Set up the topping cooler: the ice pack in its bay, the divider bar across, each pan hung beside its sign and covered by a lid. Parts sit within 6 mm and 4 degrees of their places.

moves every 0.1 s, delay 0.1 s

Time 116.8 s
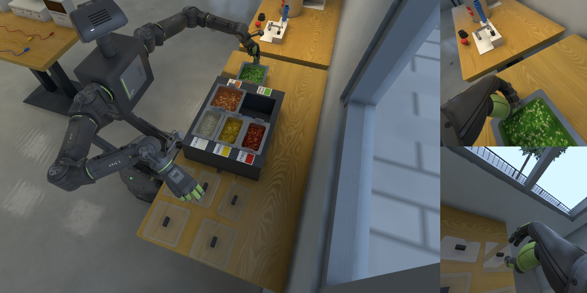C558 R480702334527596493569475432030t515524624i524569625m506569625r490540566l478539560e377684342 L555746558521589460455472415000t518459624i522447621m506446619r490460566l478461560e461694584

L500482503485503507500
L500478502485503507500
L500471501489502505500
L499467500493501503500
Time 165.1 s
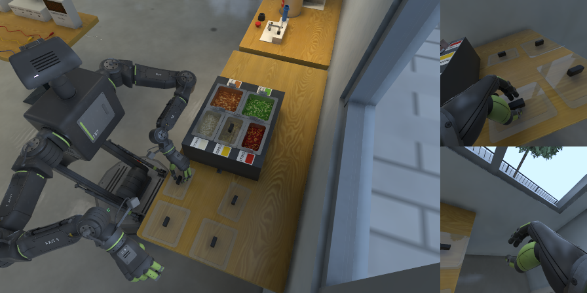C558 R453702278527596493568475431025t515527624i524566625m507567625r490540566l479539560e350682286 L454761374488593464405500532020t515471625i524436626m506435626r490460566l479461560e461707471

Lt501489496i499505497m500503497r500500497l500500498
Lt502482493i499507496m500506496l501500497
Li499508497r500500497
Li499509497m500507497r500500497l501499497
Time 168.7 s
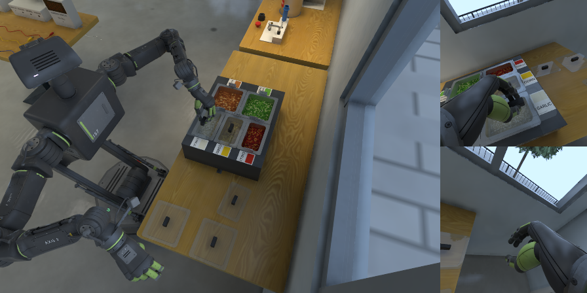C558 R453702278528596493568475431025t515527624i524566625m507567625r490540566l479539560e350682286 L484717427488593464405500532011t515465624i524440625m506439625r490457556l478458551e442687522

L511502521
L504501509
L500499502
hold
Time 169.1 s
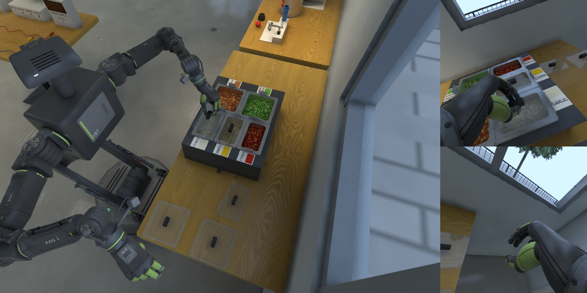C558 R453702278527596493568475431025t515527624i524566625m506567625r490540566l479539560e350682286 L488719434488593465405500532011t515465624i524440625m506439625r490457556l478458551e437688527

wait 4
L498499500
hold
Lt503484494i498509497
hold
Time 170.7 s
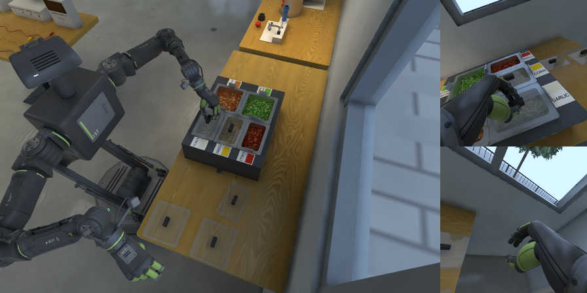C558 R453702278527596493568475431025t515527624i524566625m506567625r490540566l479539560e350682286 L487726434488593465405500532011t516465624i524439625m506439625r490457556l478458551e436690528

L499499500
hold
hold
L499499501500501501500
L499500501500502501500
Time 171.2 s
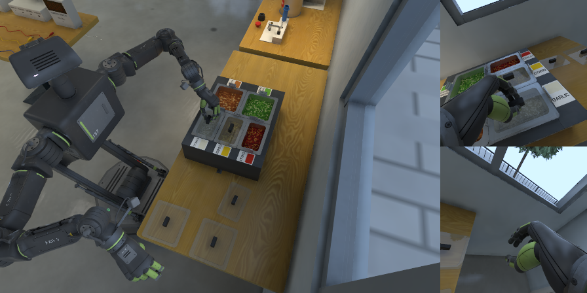C558 R453702278527596492568475431025t515527624i524566625m507567625r490540566l479539560e350682286 L487726434488593465405500532011t516465624i524439625m506439625r490457556l478458551e436690528

L499504500499502500500
L499509500
L499508501
hold
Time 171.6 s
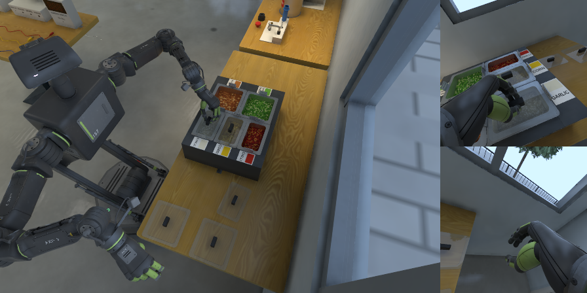C558 R453702278527596493568475431025t515527624i524566625m507567625r490540566l479539560e350682286 L487729434487593465406500535011t516465624i524439625m506439625r490457556l478458551e436691528

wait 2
L499500500t501492498i499505499m500503499
Lt500501500i500501500m500501500
Lt500502500i500498500m500498500
Lt500504500i500496500m500496500
Lt500503500i500495500m500495500
Lt500503500m500497500
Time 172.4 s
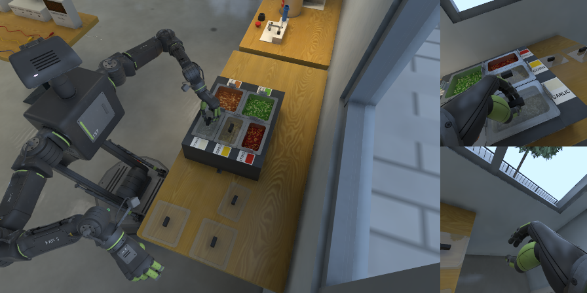C558 R453702278527596492568475431025t515527624i524566625m507567625r490540566l479539560e350682286 L487730434487593465406500534016t516468624i524437625m506437625r490457556l478458551e436691528

Lt500503500r500502504l500501504
Lt500503500r500501504l500501503
L499494501m500499500r500502507l501502506
L499487501l500500503
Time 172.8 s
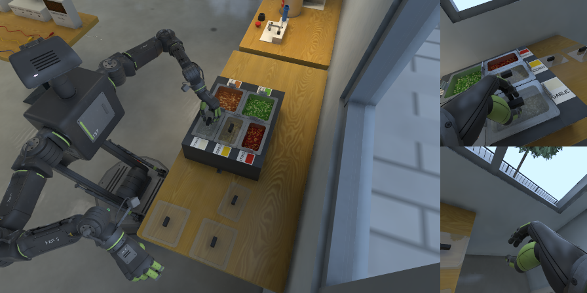C558 R453702278527596493568475431025t515527624i524566625m507567625r490540566l479539560e350682286 L487730434487593465406500534023t515471624i524434625m506434625r490459559l478459553e436691528

L499480501r500500504l500500503
L499474500r500500502l500500502
L499477500r500500502
hold
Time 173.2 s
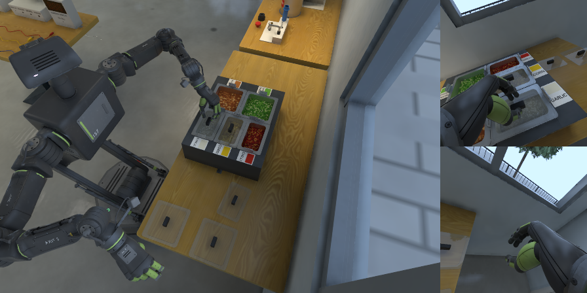C558 R453702278527596492568475431025t515527624i524566625m507567625r490540566l479539560e350682286 L487722434487593465406500534024t515472624i524434625m506433625r490459564l478460557e436689527

Lr500500502l501500501
L499499501
hold
R498504505501498500500t500497500i500503500m500503500 L504496505501498499500l500501501
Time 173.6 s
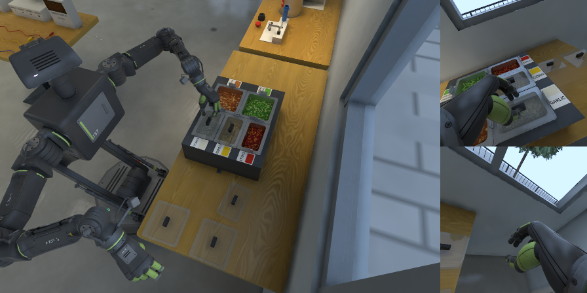C558 R453702278527596492568475431025t515527624i524566625m507567625r490540566l479539560e350682286 L487720434487593465406500534024t515472624i524434625m506433625r490459566l479460559e436689527

R496513514503496501500 L512492512503495497500
R495522524505493501500 L520487520504492495500
R494528531507490501500 L526484525505489493500e497494502
R493532535507489502500 L530482529505488492500e499492500
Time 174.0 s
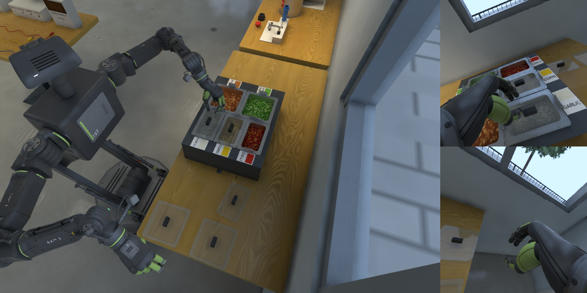C558 R452709285527596500574479436030t515524624i524569625m507569625r490540566l479539560e348684286 L494716440495595468404503526024t515473624i524434625m506433625r490459566l479461560e436688527

R493534536508489502500 L531481530506487492500
R493535536508489502500 L532481530506487492500
R493535537508489502500 L532482529506487492500
R493534536508489501500 L530482528506488493500
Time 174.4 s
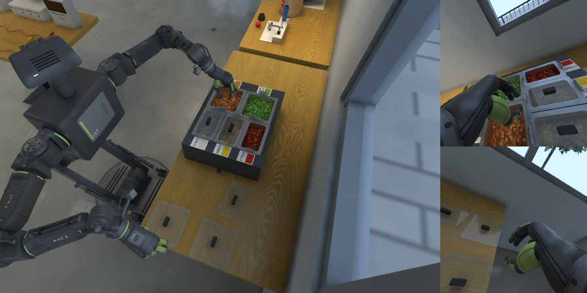C558 R449724301522596514584488447031t515524624i524569625m507570625r490540566l479539560e344687285 L509709453511597477401513508024t515473624i524434625m506433625r490459566l479461560e436685527

R493534536508489501500 L528483526505489493500
R493534536508489502500 L523486522505490494500
R493534536508489502500 L517490517504492495500
R494533530506490501500 L510493510502495496500
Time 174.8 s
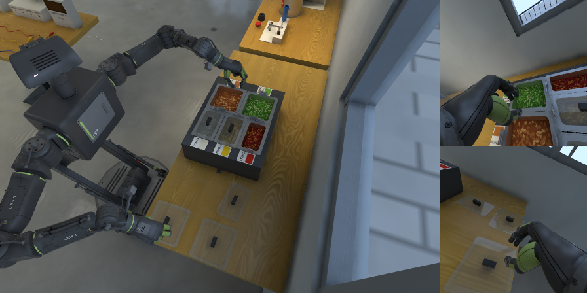C558 R446739317516594529592496460031t515524624i524569625m507570625r490540566l479539560e344691285 L521702463523596487403522494024t515473624i524433625m506433625r490459566l479461560e438684525

R496531521504493501500e506506500 L504496504501498498500
R497524511 L500498501
R499512504501499500500
R499504501
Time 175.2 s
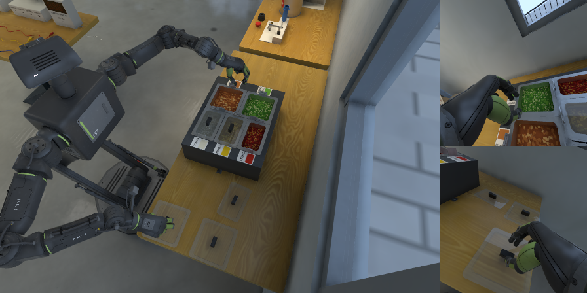C558 R445751325513593535595499468031t515524624i524569625m507570625r490540566l479539560e347694286 L523701465526596489403525491024t515473624i524433625m506433625r490459566l479461560e439684525

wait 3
R499499500
R499499499
hold
hold
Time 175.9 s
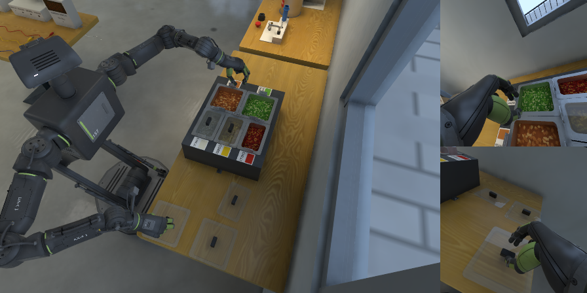C558 R445752325513593535595499468031t515524624i524569625m507570625r490540566l479539560e347695286 L523701465526596489403525492024t515473624i524433625m506433625r490459566l479461560e439684525

hold
R499507501501500500500
R499514501501500499500
R499516501501501499500
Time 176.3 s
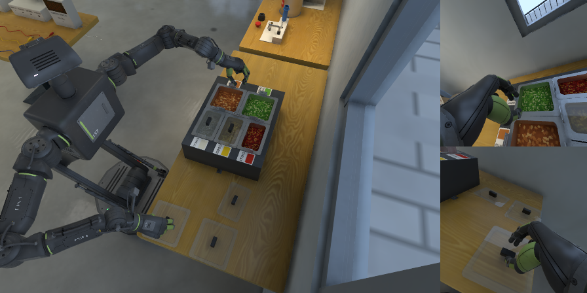C558 R445754325512593536595500468031t515524624i524569625m507570625r490540566l479539560e347695286 L523701465526596489403525492024t515473624i524433625m506433625r490459566l479461560e439684525

R500514501501501499500
R500509501501500499500
R499504500
hold
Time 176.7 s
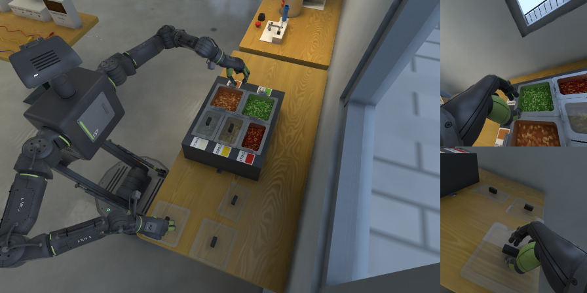C558 R445759326514592537595499468031t515524624i524569625m507570625r490540566l479539560e347697286 L523701465525596489403525492024t515473624i524433625m506433625r490459566l479461560e439684525

hold
Rt500505500i500494500m500494500
Rt500511500i500488500m500488500
hold
Rt500508501i499494500m500495500
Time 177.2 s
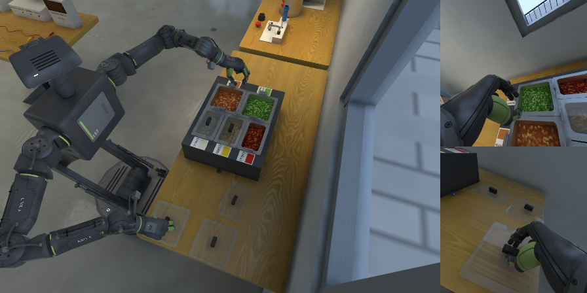C558 R445760326514592537595499468017t515530624i524562626m507562625r490540566l479539560e347697286 L523701465526596489403525492024t515473624i524433625m506433625r490459566l479461560e439684525

Rt501500499i499499499
Rt501507497i499496498m499497498r500500498l500500498
Rt502512495i499493497m499493496r500500497l501500497
Rt502515495i499492497
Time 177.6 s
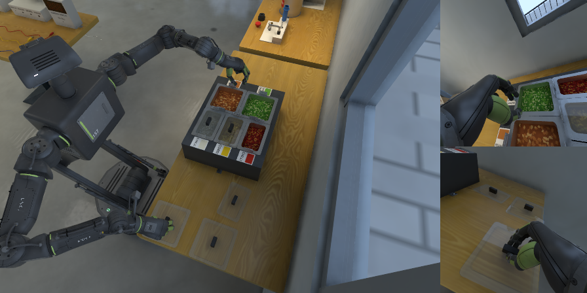C558 R445760326514592537595499468013t515532624i524560625m506560625r490540565l479539559e347697286 L523701465526596489403525492024t515473624i524433625m506433625r490459566l479461560e439684525

Ri499492498m500493497r500500497l501501497
Rr500500497
Rt501514496l500500498
Rr500500497l500500498
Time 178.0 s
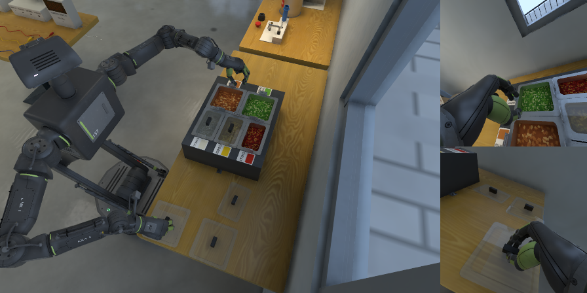C558 R445760326514592537595499468011t515533624i524559625m506559625r490540562l479540555e347697286 L523701465526596489403525492024t515473624i524433625m506433625r490459566l479461560e439684525

hold
R500497501r500501497l500501498
R501486501
R503473503500501500500
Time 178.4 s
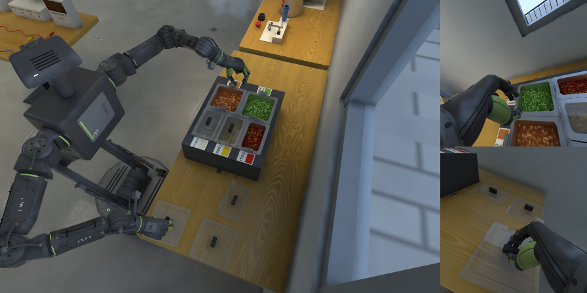C558 R445759326514592537595499468011t515533624i524559625m507559625r490541559l479540553e347697286 L523701465526596489403525492024t515473624i524433625m506433625r490459566l479461560e439684525

R514468510500503500500r500501498l500501498
R526469519500504500500
R534471524500504500500e541494504
R536472525499505500500r499501499
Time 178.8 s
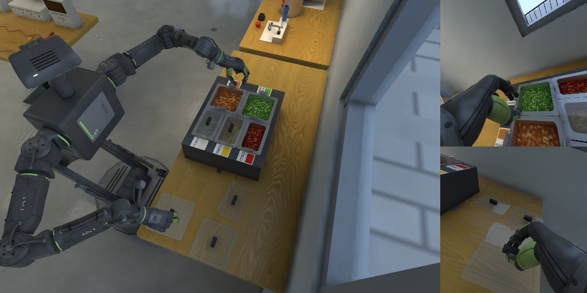C558 R453746331515592537593499464011t514533624i524559625m507559625r490542557l478541551e354696286 L523701465526596489403525492024t515473624i524433625m506433625r490459566l479461560e439684525

R536473526499505500500
R535473526499505500500
R535472525499505499500
R535473525499505499500
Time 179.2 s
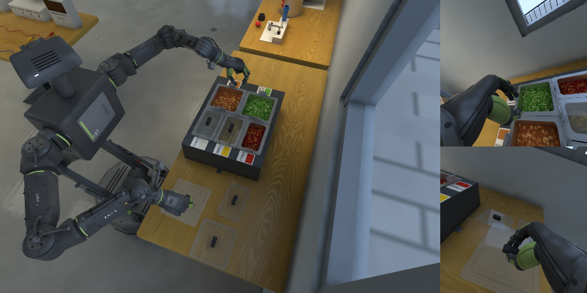C558 R469735342517592534590499457011t514533624i524559625m507559625r490542556l478541551e373693290 L523701465526596489403525492024t515473624i524433625m506433625r490459566l479461560e439684525

R535473525500505500500e542487522
R535473525500505500500e541484526
R534473525499505500500e538484528
R534473525499506500500 Le500498500
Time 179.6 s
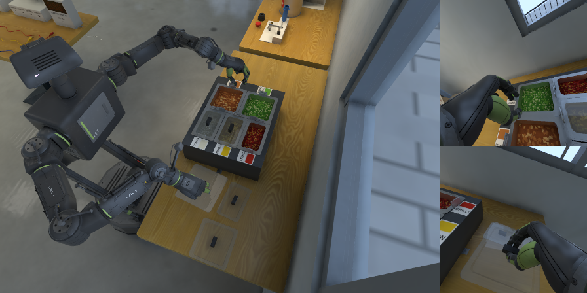C558 R485724353519593533587499451011t514533624i524559625m507559625r490542556l478541551e391688300 L523701465526596489403525491024t515473624i524433625m506433625r490459566l479461560e439684525

R534473524499505499500
R533474523500505499500
R527479519500504500500
R520482515499503499500
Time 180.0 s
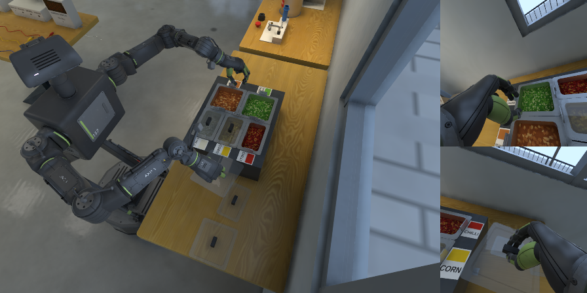C558 R500714363521593531583500445011t514533624i524559625m507559625r490542556l478541551e406681314 L523701465526596489403525491024t515473624i524433625m506433625r490459566l479461560e439684525

R510489508500502499500
hold
hold
hold
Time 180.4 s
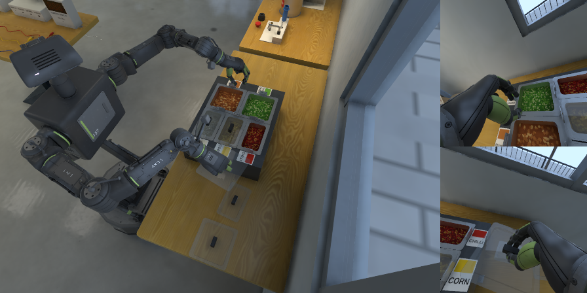C558 R504710366522593530582499443011t514533624i524559625m507559625r490542556l478541551e411679321 L523701465526596489403525492024t515473624i524433625m506433625r490459566l479461560e439684525

hold
R499499500
B501503502
B504510506
B508521513
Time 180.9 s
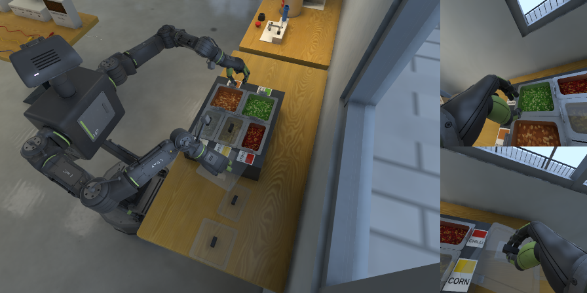C558 R504710367522593530582499443011t514533624i524559625m507559625r490542556l478541551e412679321 L523701466526596489403525491024t515473624i524433625m506433625r490459566l479461560e439684525

B512533520
B516543526
B519550530
R500499502499500500500 B520555533
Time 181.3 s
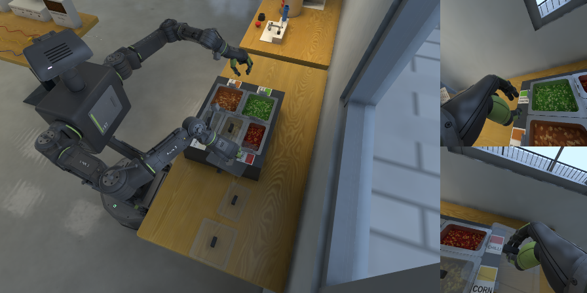C558 R516710385521593532585499447011t514533624i524559625m507559625r490542556l478541551e426679335 L529701485526596490404525486024t515473624i524433625m506433625r490459566l479461560e442684540

B520557534
B520556534
B519554533
B518549530
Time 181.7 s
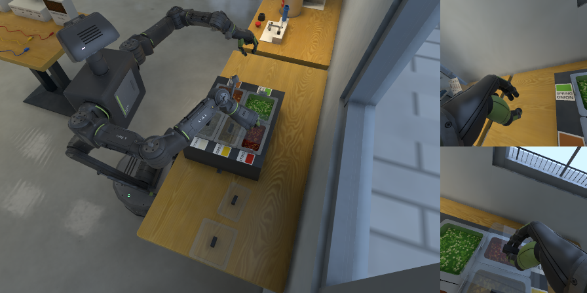C558 R535711422517593533590499456011t514533624i524559625m507559625r490542556l478541551e450679362 L538702523527596493406525476024t515473624i524433625m506433625r490459566l479461560e445684568

B516542526
B512533520
B508522514
B504510507
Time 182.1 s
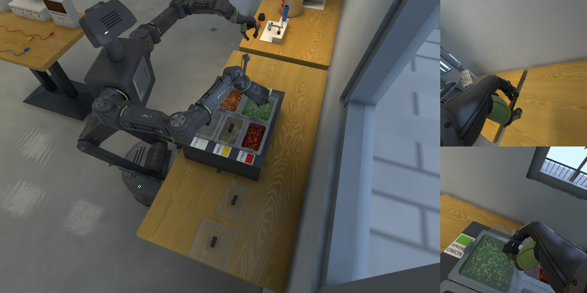C558 R547711452514593534593499464011t514533624i524559625m507559625r490542556l478541551e467679385 L542702552527596495408524469024t515473624i524433625m506433625r490459566l479461560e446684590

hold
hold
hold
hold
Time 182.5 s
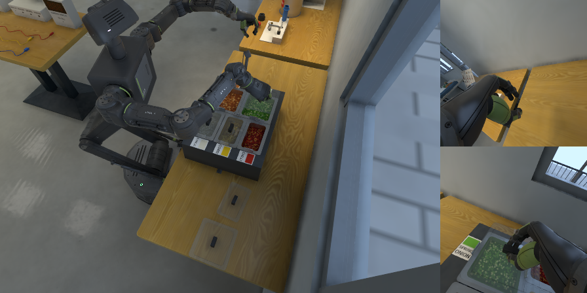C558 R548710454514593534593499464011t514533624i524559625m507559625r490542556l478541551e469679388 L542701555528596495409525468024t515473624i524433625m506433625r490459566l479461560e446684593

hold
hold
hold
hold
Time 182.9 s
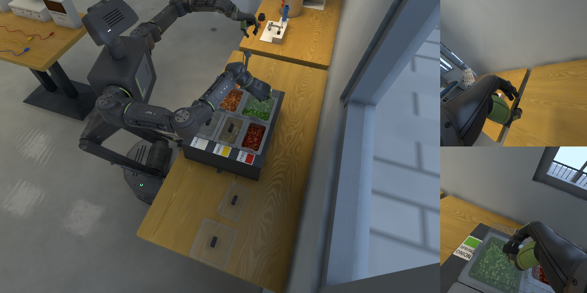C558 R548711456514593534594499465011t514533624i524559625m507559625r490542556l478541551e470679389 L542702556527596495409524468024t515473624i524433625m506433625r490459566l479461560e446684593

R498505501 L499498499
R498512504501501500500 L499499500
R497515506
R497514505501501499500
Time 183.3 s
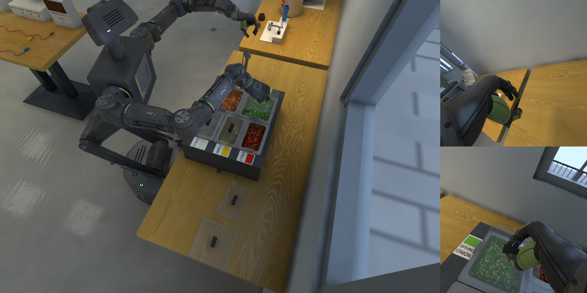C558 R548713456514593535593499464011t514533624i524559625m507559625r490542556l478541551e470680389 L542701556528596495409525468024t515473624i524433625m506433625r490459566l479461560e446684593

R498509503501501499500
R498504500
hold
R499499499
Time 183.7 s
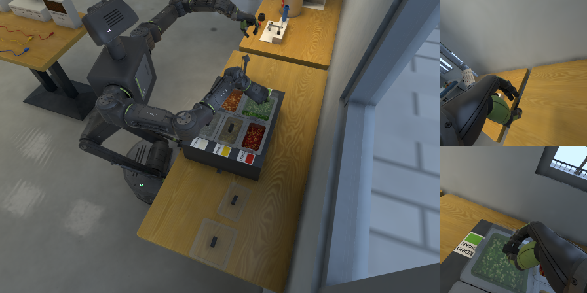C558 R548718458515592535593499463011t514533624i524559625m507559625r490542556l478541551e470683389 L542702556528596495409525468024t515473624i524433625m506433625r490459566l479461560e446684593

hold
hold
R499504501502500500500
R500510502503501500500
R500513500
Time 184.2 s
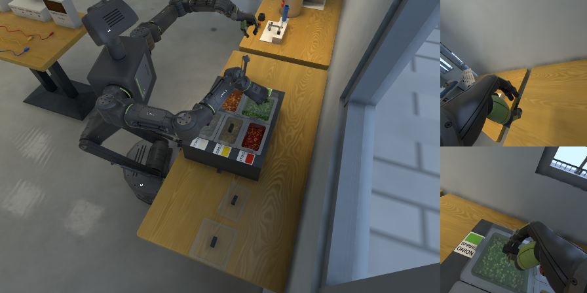C558 R548719458515592536593499463011t514533624i524559625m507559625r490542556l478541551e470684389 L542702556528596495409525468024t515473624i524433625m506433625r490459566l479461560e446684593

R499513500
R498508499
R498503499t503515495i498492497r500501500l500501500
hold
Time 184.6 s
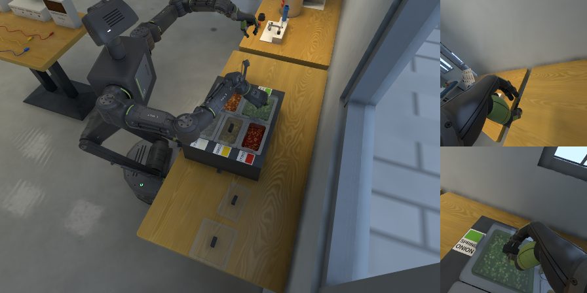C558 R548724459515591538593500462011t514533624i524559625m507559625r490542556l478541551e470687389 L542702556527596495409525468024t515473624i524433625m506433625r490459566l479461560e446684593

hold
hold
R499499499
R499500498
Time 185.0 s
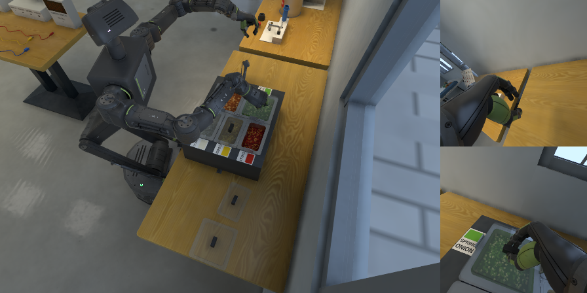C558 R548725459515591538593500462011t515533624i524559625m507559625r490543556l478542551e470687389 L542702556528596495409525468024t515473624i524433625m506433625r490459566l479461560e446684593

R498505498
R498508499500499500500
R499507499
hold
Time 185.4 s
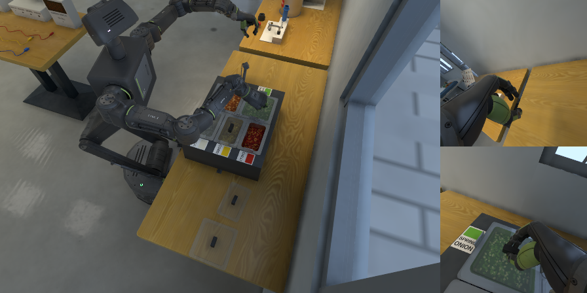C558 R548728458515591538593500463011t515533624i524559625m507559625r490543556l478542551e470689389 L542702556528596495409525468024t515473624i524433625m506433625r490459566l479461560e446684593

R499500499
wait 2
Rt501511497i499494498m499495498
Rt500504499i500498499m500498499
Rt500499500i500501500m500501500
Rt500497500i500503500m500503500
Rt500495500i500505500m500505500
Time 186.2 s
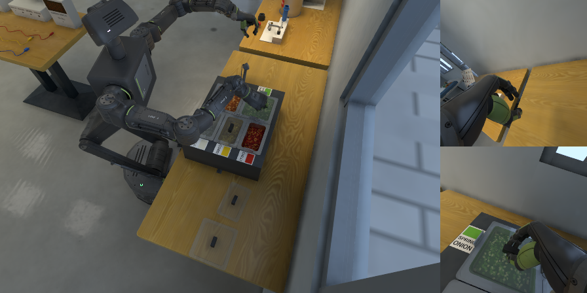C558 R548728458515591538593500463014t514531624i524560625m506560625r490543556l478542551e470689389 L542702556528596495409525468024t515473624i524433625m506433625r490459566l479461560e446684593

hold
Rt500498500i500505500m500504500r500499502l500499501
Rr500500504l501498505
R499498499t501500500m500502500r500499504l500499503
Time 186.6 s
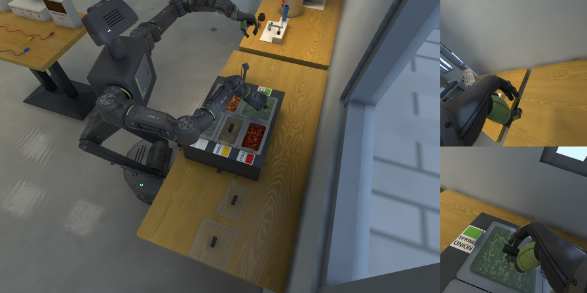C558 R548728458515591538593500463023t514528624i524565625m506565625r490542557l478542551e470689389 L542702556528596495409525468024t515473624i524433625m506433625r490459566l479461560e446684593

R499491499r500498507l501498505e501493501
R499483499l500500503e500487501
R499476499e500488501
R499474499r500500502l500500502e500488502
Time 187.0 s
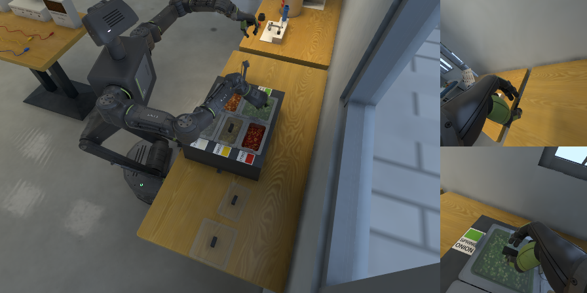C558 R548724458515591538593500463024t515527624i524567625m506567625r490540564l478540557e470686389 L542702556527596495408525468024t515473624i524433625m506433625r490459566l479461560e446684593

R499482499
Rr500500501
R499498499l501500501
hold
hold
